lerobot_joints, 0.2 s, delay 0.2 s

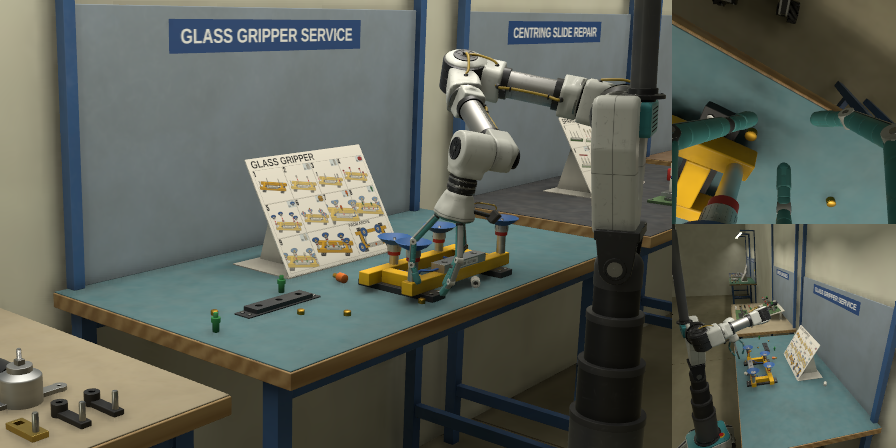R joints 104 -1 -110 127 76 -72 58, 351 172 58, 20 4 -98, 29 95 10, 61, tips 0 -37 200, 32 18 200, -32 18 200. Torso joints 376. Base. Camera -237 2114 618, 38 -90 -21, -92 -39 2
{"j1.pos": 103.9, "j2.pos": -1.4, "j3.pos": -110.5, "j4.pos": 126.5, "j5.pos": 76.5, "j6.pos": -71.5, "j7.pos": 57.7, "grip.pos": 35, "thumb_x.pos": 0.0, "thumb_y.pos": -36.8, "thumb_z.pos": 199.8, "index_x.pos": 31.8, "index_y.pos": 18.5, "index_z.pos": 199.8, "middle_x.pos": -31.9, "middle_y.pos": 18.3, "middle_z.pos": 199.7, "t1.pos": 376.3, "forward.pos": 0.0, "left.pos": 0.0, "turn_left.pos": 0.0}

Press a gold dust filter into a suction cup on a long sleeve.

{"j1.pos": 103.1, "j2.pos": -1.9, "j3.pos": -111.3, "j4.pos": 125.8, "j5.pos": 75.3, "j6.pos": -71.2, "j7.pos": 58.0, "grip.pos": 35, "thumb_x.pos": 0.0, "thumb_y.pos": -36.6, "thumb_z.pos": 199.8, "index_x.pos": 31.9, "index_y.pos": 18.3, "index_z.pos": 200.0, "middle_x.pos": -32.1, "middle_y.pos": 18.2, "middle_z.pos": 199.7, "t1.pos": 376.4, "forward.pos": 0.1, "left.pos": 0.2, "turn_left.pos": 0.0}
